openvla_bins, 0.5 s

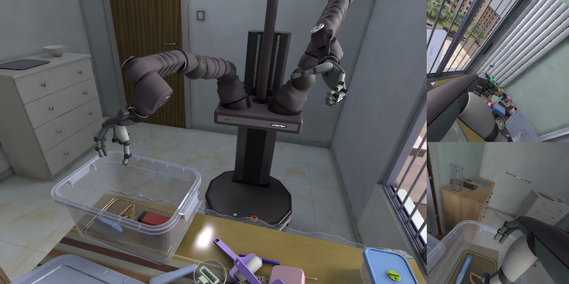R -302 44 743, -19 94 30, -90 -29 34, 70, tips 15 -1 140, 24 84 141, 6 85 140, -9 32 70, -22 32 62. L 294 -172 732, -83 46 -33, -55 -57 61, 114, tips 15 24 137, 21 -109 141, 4 -109 141, -13 -110 136, -28 -111 118. Camera 688, 2 -86 -51

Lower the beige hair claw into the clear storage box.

done
